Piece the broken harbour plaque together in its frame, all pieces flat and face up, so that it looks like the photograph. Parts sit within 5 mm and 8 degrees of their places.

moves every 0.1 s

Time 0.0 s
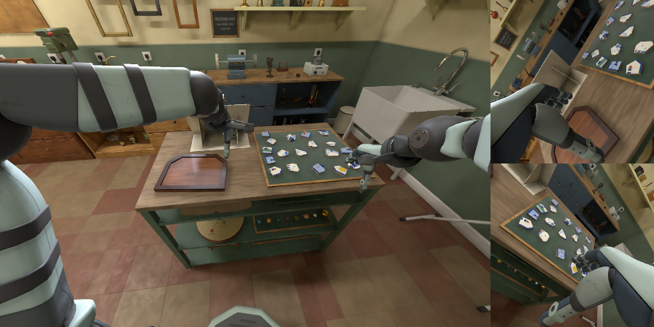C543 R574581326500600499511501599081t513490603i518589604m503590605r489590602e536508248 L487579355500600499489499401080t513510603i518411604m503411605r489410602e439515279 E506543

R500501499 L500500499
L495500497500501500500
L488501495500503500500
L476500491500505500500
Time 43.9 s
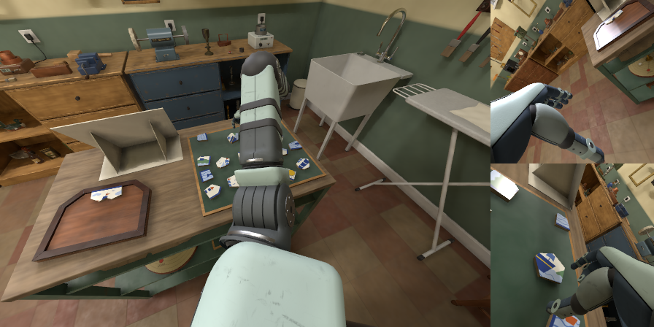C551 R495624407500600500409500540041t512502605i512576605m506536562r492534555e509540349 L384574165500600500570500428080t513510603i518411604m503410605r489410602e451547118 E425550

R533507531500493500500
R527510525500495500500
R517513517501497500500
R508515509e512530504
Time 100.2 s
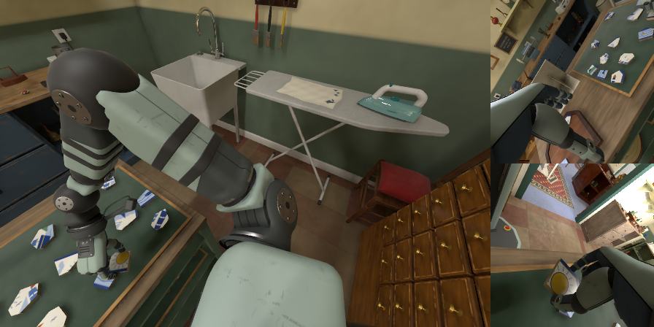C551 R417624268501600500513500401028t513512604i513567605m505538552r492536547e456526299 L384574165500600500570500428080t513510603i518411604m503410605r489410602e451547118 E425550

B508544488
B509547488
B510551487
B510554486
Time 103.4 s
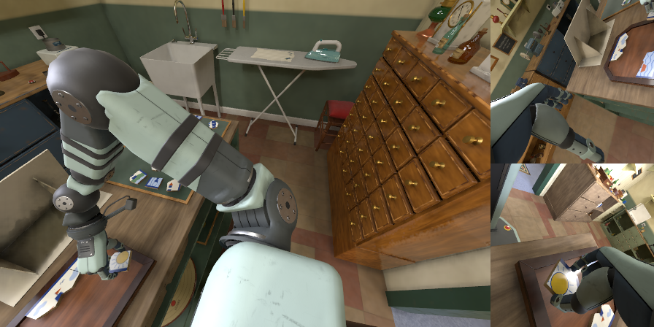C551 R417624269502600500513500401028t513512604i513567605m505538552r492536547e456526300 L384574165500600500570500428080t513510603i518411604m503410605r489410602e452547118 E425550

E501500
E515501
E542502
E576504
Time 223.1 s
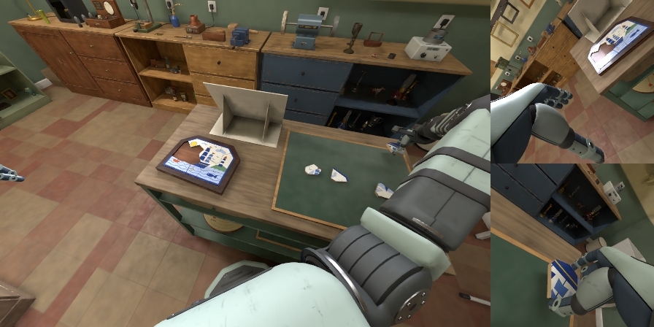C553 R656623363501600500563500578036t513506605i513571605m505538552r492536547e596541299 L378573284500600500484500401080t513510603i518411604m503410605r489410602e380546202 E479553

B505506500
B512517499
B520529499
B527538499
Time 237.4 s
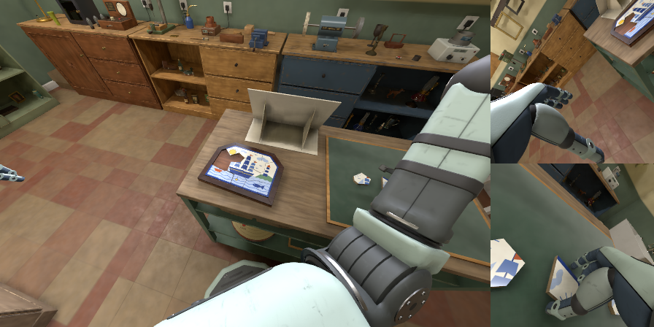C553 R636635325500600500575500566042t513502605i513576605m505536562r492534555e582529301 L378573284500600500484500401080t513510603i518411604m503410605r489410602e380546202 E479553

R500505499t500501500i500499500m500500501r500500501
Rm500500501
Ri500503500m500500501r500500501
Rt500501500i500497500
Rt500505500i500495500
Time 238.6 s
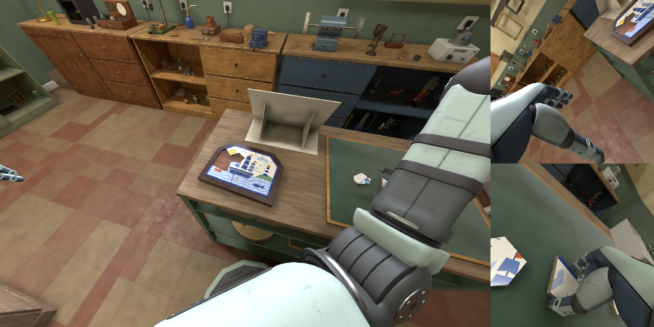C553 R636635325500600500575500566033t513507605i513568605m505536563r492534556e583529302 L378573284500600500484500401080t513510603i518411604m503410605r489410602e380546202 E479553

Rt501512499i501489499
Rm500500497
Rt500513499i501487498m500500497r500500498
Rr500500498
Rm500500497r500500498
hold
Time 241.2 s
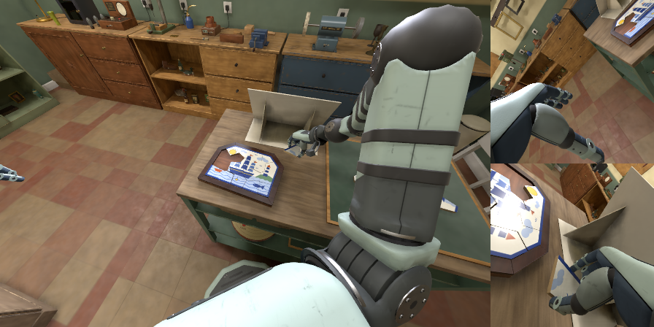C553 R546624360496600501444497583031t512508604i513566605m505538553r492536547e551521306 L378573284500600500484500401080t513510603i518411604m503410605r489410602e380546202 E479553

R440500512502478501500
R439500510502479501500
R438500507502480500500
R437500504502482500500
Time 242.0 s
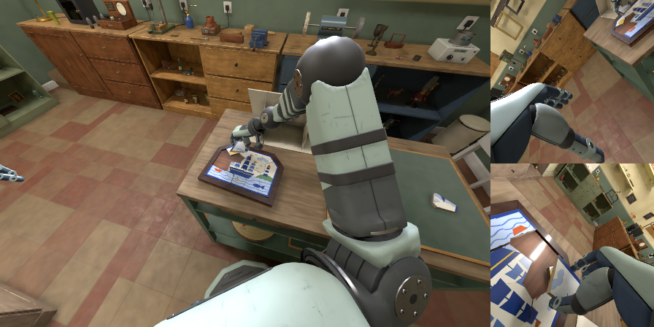C553 R491624364493600503409493541031t513508604i513566605m505538553r492536547e528529310 L378573284500600500484500401080t513510603i518411604m503410605r489410602e381547201 E479553

R456510491501494501500
R474513494501496501500
R489513497
R497509499
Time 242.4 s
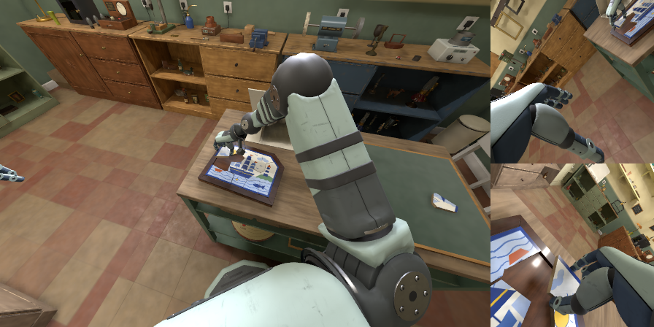C553 R478628361493600503406492534031t513508604i513566605m505538553r492536547e521534311 L378573284500600500484500401080t513510603i518411604m503410605r489410602e381547202 E479553

hold
hold
hold
R502502501498500498500
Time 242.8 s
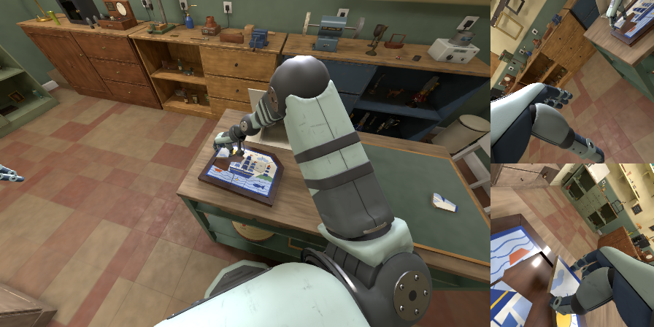C553 R477630361493600503406492535031t513508604i513566605m505538553r492536547e520534311 L378573284500600500484500401080t513510603i518411604m503410605r489410602e381547202 E479553

R502504503497501496500
R501506502
R501506501
R501507500
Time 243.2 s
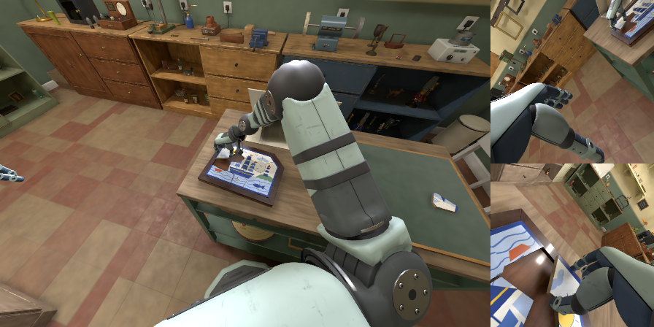C553 R477632362496600501407496535031t513508604i513566605m505538553r492536547e520536312 L378573284500600500484500401080t513510603i518411604m503410605r489410602e381547201 E479553

R501507499
R501506500
R501504501
R501502502
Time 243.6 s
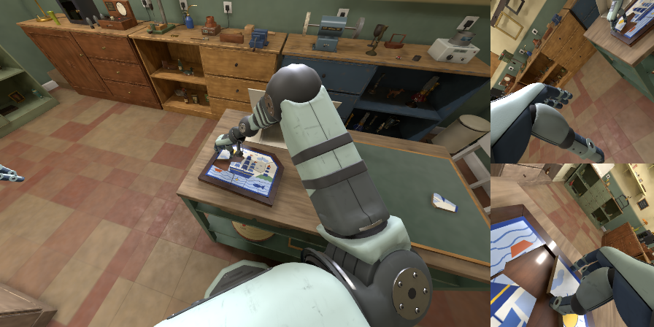C553 R477634363496600501407496535031t513508604i513566605m505538553r492536547e520537313 L378573284500600500484500401080t513510603i518411604m503410605r489410602e381547201 E479553

R501501503
R501501503
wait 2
Rt500510499i501491499
Rt500503500i500497500
Rt500499500i500501500
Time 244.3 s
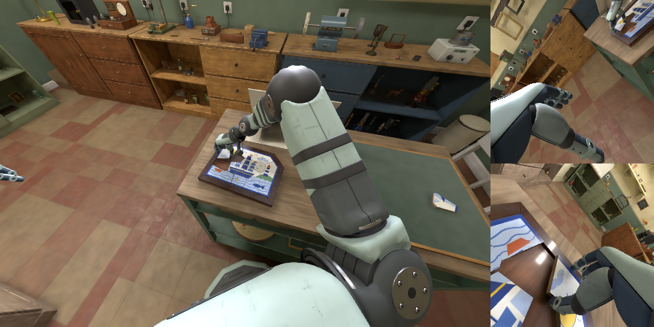C553 R477634364496600501407496535031t513508604i513566605m505538553r492536547e520538314 L378573284500600500484500401080t513510603i518411604m503410605r489410602e381547202 E479553

hold
Rt500499500i500501500
Rt500499500i500501500
Rt500497500i500503500
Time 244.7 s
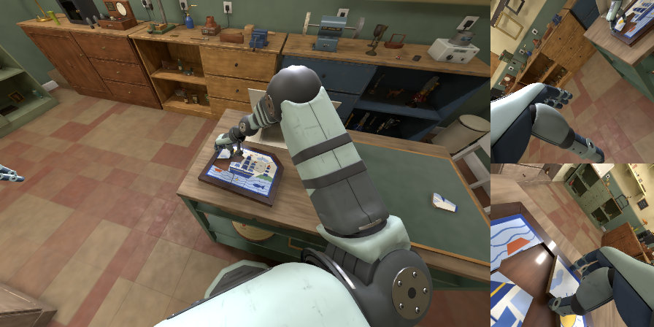C553 R477634364496600501407496535034t513506604i513568605m505538553r492536547e520538314 L378573284500600500484500401080t513510603i518411604m503410605r489410602e381547202 E479553

Rt500496500i500507500m500499503r500499502
Rt500498500i500508500m500499506r500498505
Ri500504500m500499506r500498506
Rm500500505r500499505
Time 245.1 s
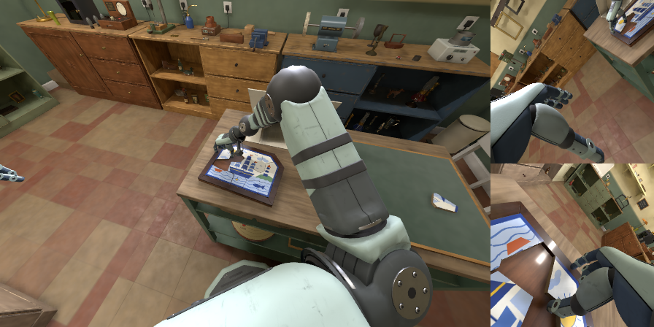C553 R477634364496600501407496535040t513504604i513576605m505536558r492534551e520538314 L378573284500600500484500401080t513510603i518411604m503410605r489410602e381547201 E479553

Ri500499500m500500504r500500504
hold
hold
R500492499
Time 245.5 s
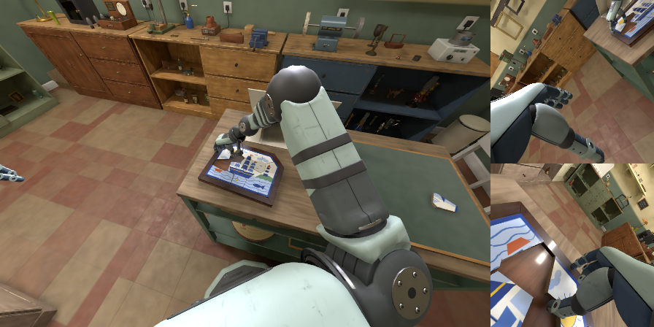C553 R477634364496600501407496535039t513504604i513575605m505536562r492534555e520538314 L378573284500600500484500401080t513510603i518411604m503410605r489410602e381547201 E479553

R502483498
R511477498500504499500
R524475500499510499500i500501500
R539483501499517499500t500499500e509477486
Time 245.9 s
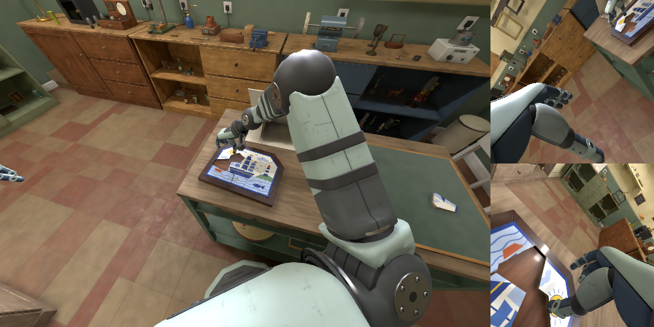C553 R482625364497600501409497542039t513504604i513575605m505536562r492534555e522530309 L378573284500600500484500401080t513510603i518411604m503410605r489410602e381547202 E479553

R552493500499523500500
R557499498499526500500
R557501496499526500500t500499500i500501500
R557501493499526500500
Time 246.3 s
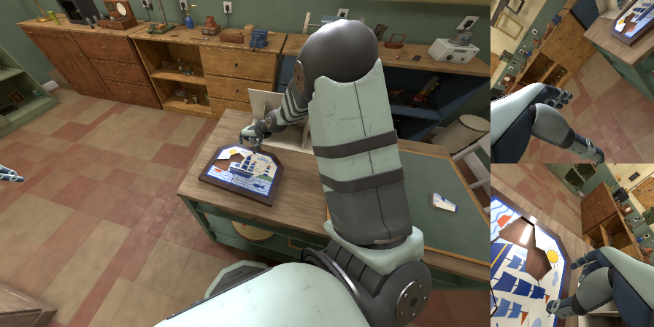C553 R506623363497600500431498572041t513503604i513576605m505536562r492534555e528522304 L378573284500600500484500401080t513510603i518411604m503410605r489410602e380547202 E479553

R557501491499526499500t500499500i500501500
R557501490499526499500t500499500i500501500
R556501489499526500500t500499500i500501500
R556501487499527500500t500499500
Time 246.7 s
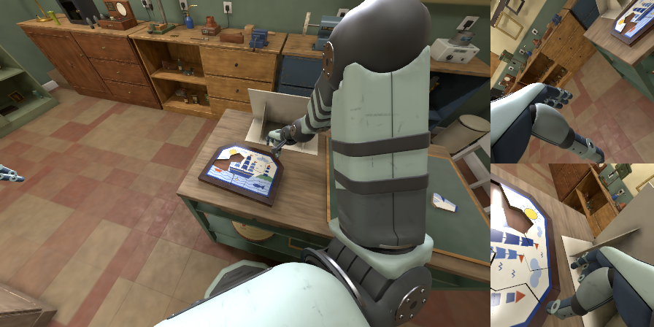C553 R530623359498600500465499594042t513502604i513577605m505536562r492534555e535517301 L378573284500600500484500401080t513510603i518411604m503410605r489410602e381547202 E479553

R556502486499527499500t500499500i500501500
R555501486500526499500e505496496
R555501485500526499500t500499500i500501500
R555501484499526499500
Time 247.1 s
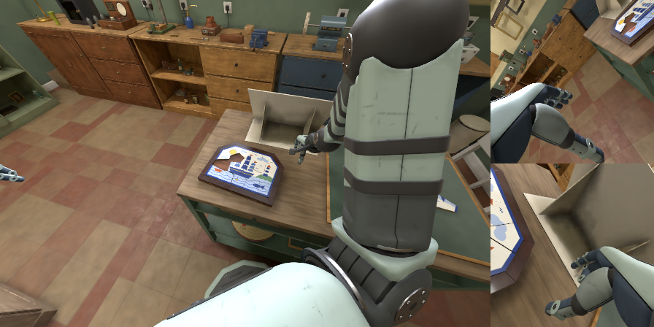C553 R555623353499600500505500600044t513501604i513578605m505536562r492534555e538515299 L378573284500600500484500401080t513510603i518411604m503410605r489410602e380547202 E479553

R555502483499526500500i500501500
R555501483500526500500
R555501482500526500500t500499500i500501500
R554501482499526499500
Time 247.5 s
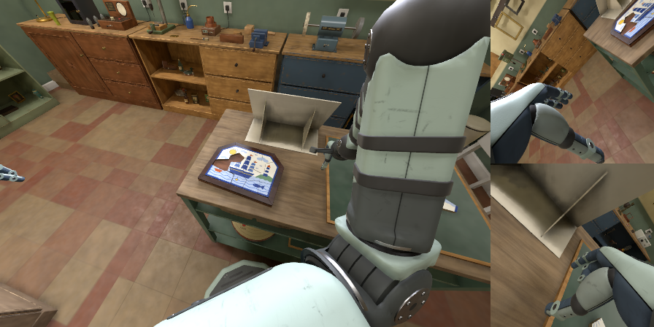C553 R579623346499600500544500590045t513500604i513579605m505536562r492534555e545515299 L378573284500600500484500401080t513510603i518411604m503410605r489410602e380547202 E479553

R554502481499527499500
R554502481500526499500
R553502482500525499500
R547505484500523500500
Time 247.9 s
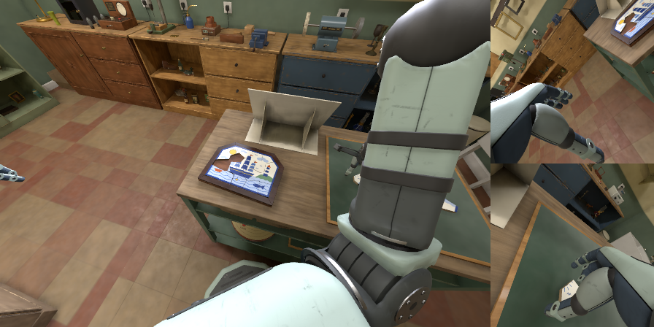C553 R602623338500600500575500566046t513499604i513579605m505536562r492534555e551517302 L378573284500600500484500401080t513510603i518411604m503410605r489410602e380547202 E479553

R537510486500519500500
R524513491499511499500
R512514496500505499500
R504510498500502500500
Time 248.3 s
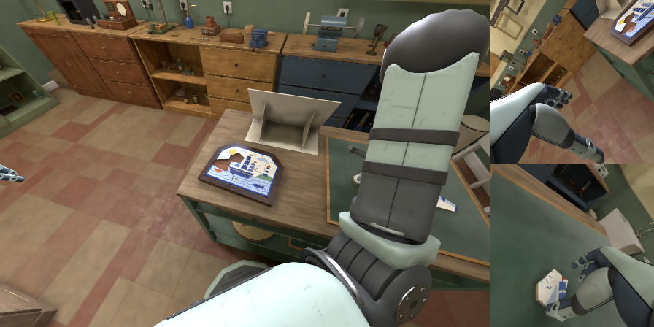C553 R613627334500600500586500551046t513499604i513579605m505536562r492534555e557522306 L378573284500600500484500401080t513510603i518411604m503410605r489410602e380547202 E479553

hold
hold
hold
hold
R499505500i500501500
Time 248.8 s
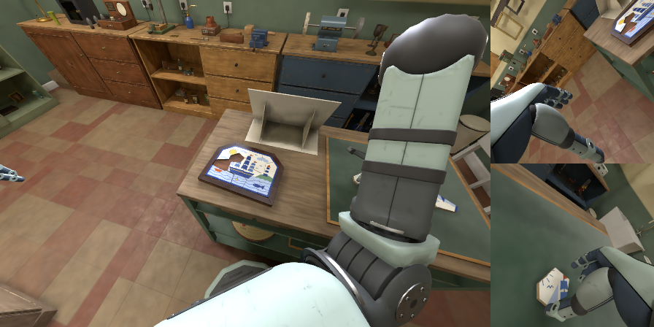C553 R614629333500600500587500550046t513499604i513579605m505536562r492534555e557522307 L378573284500600500484500401080t513510603i518411604m503410605r489410602e380547202 E479553

R499510499
R500514499500499499500
R500516500t500501500i500499500
R500513500501500500500t500505501i500495501
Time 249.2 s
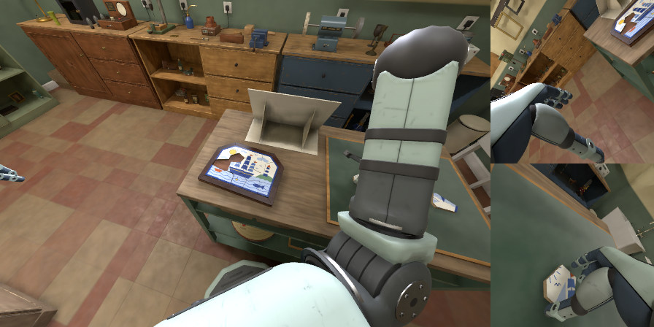C553 R613634334501600499586499551046t513499604i512580605m505536562r492534555e558526310 L378573284500600500484500401080t513510603i518411604m503410605r489410602e380547202 E479553

R500507499t500501500i500499500
R500503499
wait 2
Rt500501500i500499500
Rt500505500i500495500
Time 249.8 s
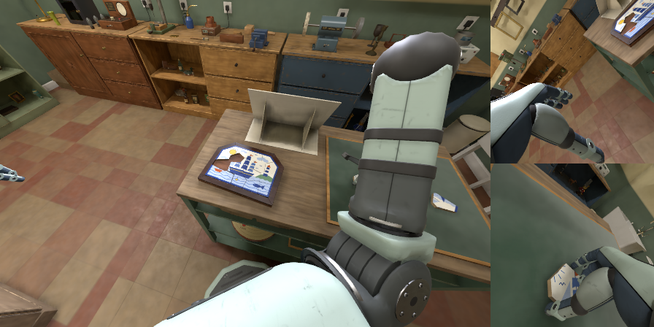C553 R613636334501600500586499551044t513501604i512579605m505536562r492534555e559527311 L378573284500600500484500401080t513510603i518411604m503410605r489410602e380547202 E479553

hold
Rt500504500i500495500
Rt500504500i500495500
Ri500495500
Rt500499500i500499500
Rt500504500i500495500
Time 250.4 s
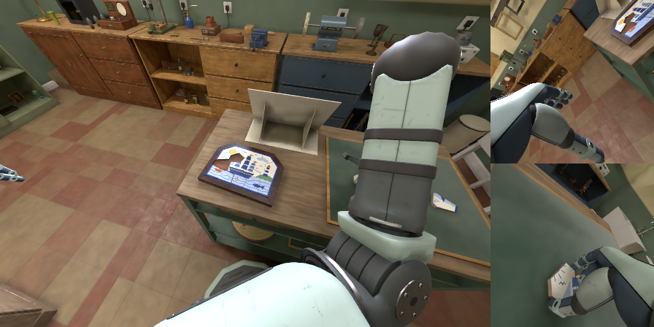C553 R613636334501600500586499551036t513505604i512572605m505536562r492534555e559527311 L378573284500600500484500401080t513510603i518411604m503410605r489410602e380547202 E479553

Rt500509500i501491500m500500498r500500498
Rt500512500i501489500m500500497
Rr500500498
Rt501513499i501488499m500500497r500500498
Rr500500498
Rm500500497r500500498
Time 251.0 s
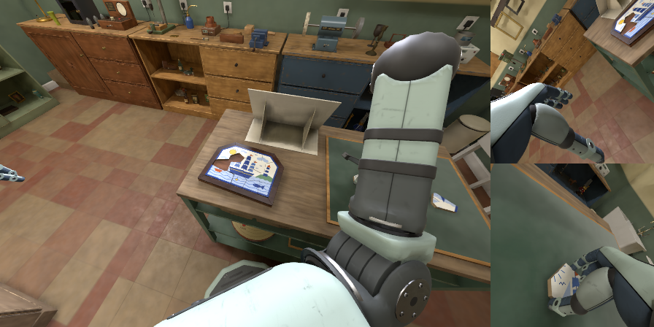C553 R613636334501600500586499551034t513507605i513571606m505536558r492534552e559527311 L378573284500600500484500401080t513510603i518411604m503410605r489410602e380547202 E479553

Rr500500498
R501500499
R501495498m500500498r500500498
R500489498499500501500
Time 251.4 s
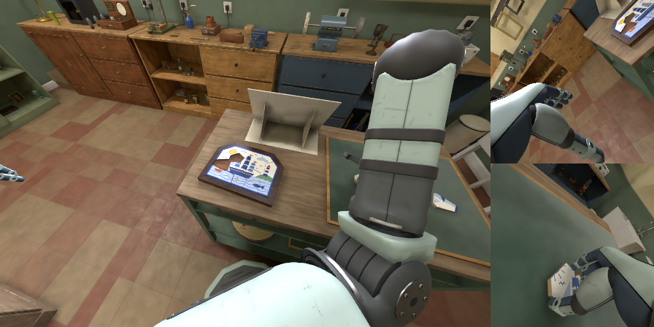C553 R613634333500600500586500551034t513507604i513571605m505536555r492534550e559527310 L378573284500600500484500401080t513510603i518411604m503410605r489410602e380547201 E479553

R500481499m500500498r500500498
R501476499
R501478499
R501485499m500501499r500501499
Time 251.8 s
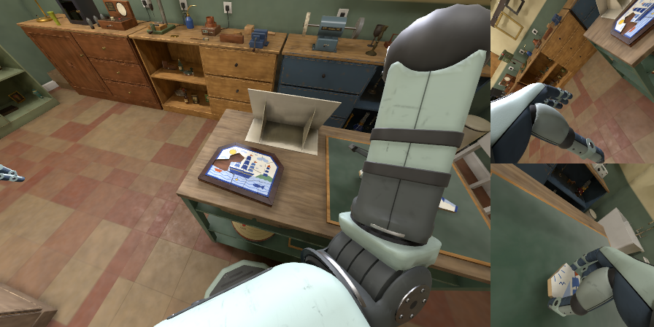C553 R613625333500600499586500551034t513507604i513571605m505536554r492534548e556520305 L378573284500600500484500401080t513510603i518411604m503410605r489410602e380547202 E479553

R500493499
hold
hold
Rr499501499
B501501500
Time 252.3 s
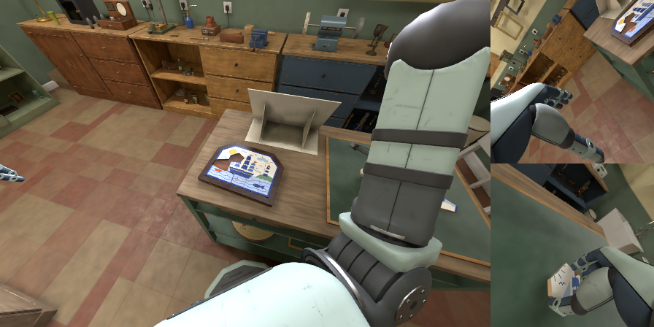C553 R613623333500600499586500551035t513507604i513571605m505537553r491536547e555519304 L378573284500600500484500401080t513510603i518411604m503410605r489410602e380547202 E479553

B507507500
B516517500
B523526501
R496499501500500499500 B524526501
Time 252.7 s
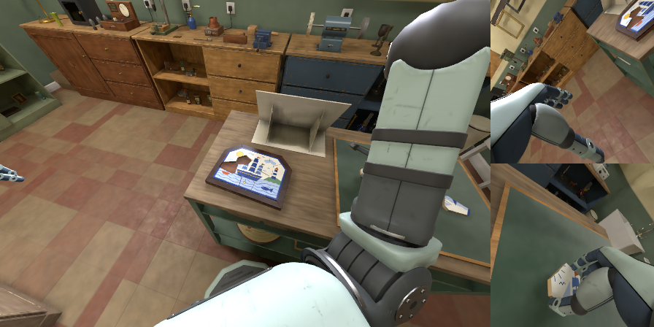C553 R613624333500600499586500551035t513507604i513571605m505537553r491536546e557519303 L378573284500600500484500401080t513510603i518411604m503410605r489410602e382547201 E479553

B517518501
hold
hold
hold
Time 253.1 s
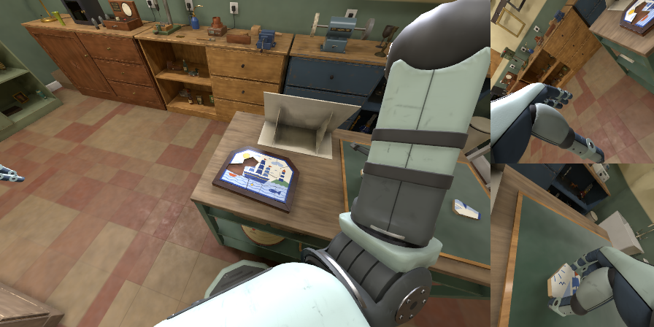C553 R613624333500600499586500550035t513507604i513571605m505537553r491536546e554519304 L378573284500600500484500401080t513510603i518411604m503410605r489410602e379547202 E479553

hold
hold
hold
hold
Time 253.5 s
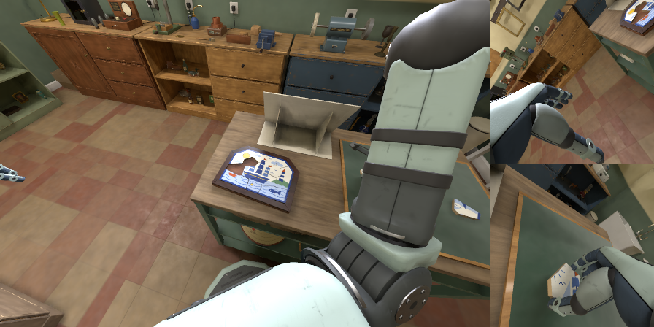C553 R613623333500600499586500551035t513507604i513571605m505537553r491536546e555519304 L378573284500600500484500401080t513510603i518411604m503410605r489410602e381547202 E479553

hold
hold
hold
E495500
